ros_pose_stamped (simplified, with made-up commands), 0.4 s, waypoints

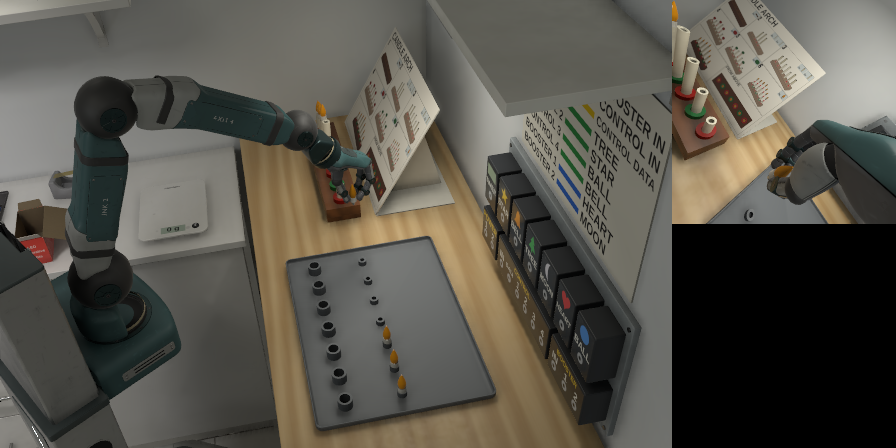R 576 -131 160, 0 -1 -100, 96 -26 0, 10, tips 15 32 124, 24 57 126, 6 57 125. Base. Camera -260 -1078 1131, 49 59 -64, 73 -68 -7
pose: {position: {x: 0.5758, y: -0.1307, z: 0.1605}, orientation: {x: 0.795, y: 0.607, z: -0.004, w: 0.001}}
gripper: {position: 0.0099}
thumb: {thumb_x: 0.0149, thumb_y: 0.0318, thumb_z: 0.1243}
index: {index_x: 0.0236, index_y: 0.0566, index_z: 0.1255}
middle: {middle_x: 0.0064, middle_y: 0.0568, middle_z: 0.1247}
base: {forward: 0.0000, left: 0.0000, turn_left: 0.000}

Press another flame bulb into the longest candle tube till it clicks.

pose: {position: {x: 0.6536, y: -0.0039, z: 0.2010}, orientation: {x: 0.718, y: 0.696, z: -0.001, w: 0.001}}
gripper: {position: 0.0068}
thumb: {thumb_x: 0.0159, thumb_y: 0.0332, thumb_z: 0.1234}
index: {index_x: 0.0232, index_y: 0.0546, index_z: 0.1249}
middle: {middle_x: 0.0064, middle_y: 0.0566, middle_z: 0.1246}
base: {forward: -0.0001, left: -0.0001, turn_left: 0.000}
